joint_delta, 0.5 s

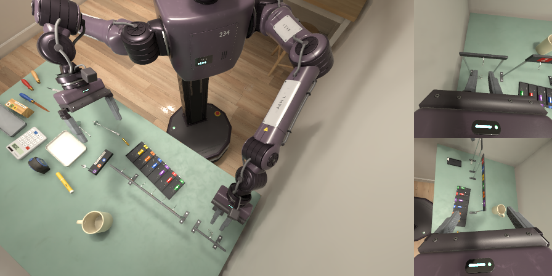R joints 91 133 -40 143 -80 32 -110, 293 -409 397, 61 3 -79, 56 -72 41, 110. L joints 108 -5 -126 62 -22 16 -58, 656 -180 229, 38 -55 -75, -82 -57 0, 24. Torso joints 705. Base. Camera 624 -234 912, -35 17 -92, 36 93 4

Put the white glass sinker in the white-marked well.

L471476495453509506493489 B500500500
